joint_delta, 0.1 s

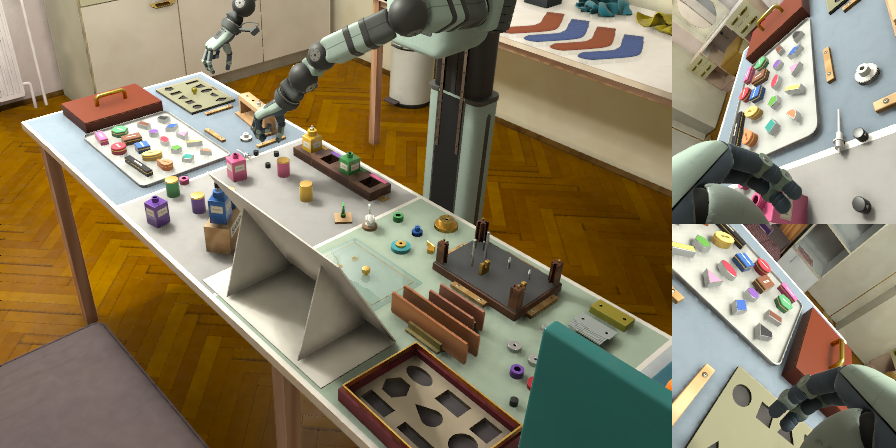R joints 154 54 -30 104 -4 5 -50, 431 -516 113, 0 0 -100, 98 -19 0, 37, tips 13 15 105, 20 64 105, 5 64 105, -9 33 55. L joints 103 5 51 76 21 -6 -64, 568 -56 101, 0 1 -100, -58 82 1, 26, tips 13 -20 105, 20 -59 105, 5 -58 105, -9 -34 56. Torso joints 744. Base. Camera 1495 1325 942, -53 -64 -56, -77 64 0

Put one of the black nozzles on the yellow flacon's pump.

R501499501502502502501499t500500500i500500500m500500500r500500500 L459436510441494491474500t500500499i500500500m500499500r500500500 B500500500
